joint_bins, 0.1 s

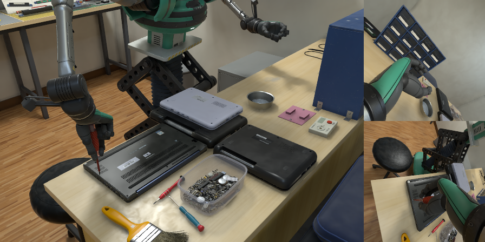R joints 13 114 -60 76 -31 75 5, 206 -646 89, 21 -11 -97, -49 85 -20, 10, tips 16 33 124, 24 59 125, 6 56 125, -10 43 56, -22 42 51. L joints -66 59 31 137 41 22 95, 363 212 207, 37 -93 -2, -93 -36 -3, 42, tips 15 -18 124, 23 -75 126, 6 -75 125, -10 -40 66, -21 -39 60. Torso joints 228. Base. Camera 765 -1092 584, -47 72 -51, 84 54 -2

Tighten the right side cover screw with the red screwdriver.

129 129 125 128 135 125 136 2 128 128 128 128 128 128 128 128 128 128 128 128 128 128 128 128 128 128 128 128 128 128 112 128 128 128 128 128 128 128 128 128 128 128 128 128 128 128 128 128 128 128
